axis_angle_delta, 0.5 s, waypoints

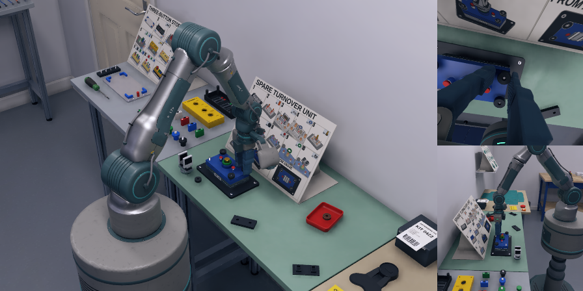R 518 -14 927, -1 0 -100, -30 -95 0, 29. Base. Camera -745 -1081 2218, 59 56 -58, 68 -74 -2

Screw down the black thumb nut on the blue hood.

position: -0.4 0.4 0.0; rotation: 0.00 0.01 -1.00 25.2; gripper: 0.0
base: 0.0 0.0 0.0
